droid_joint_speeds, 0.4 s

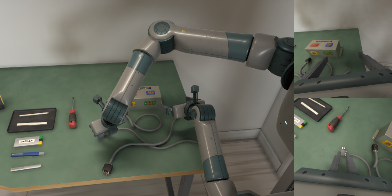R joints 89 34 -113 88 -114 82 126, 704 -335 33, 20 -43 -88, -91 -42 0, 23. L joints 38 -14 -76 98 -153 59 12, 378 -424 80, 14 -84 -53, -99 -16 0, 128. Torso joints 699. Camera 688 405 886, -16 -73 -67, -98 19 4

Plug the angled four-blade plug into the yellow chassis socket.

[-0.02, 0.00, 0.00, -0.02, -0.01, -0.02, -0.01, 0.82, 0.00, 0.00, 0.00, 0.00, 0.00, 0.00, 0.00, 0.00, 0.000]
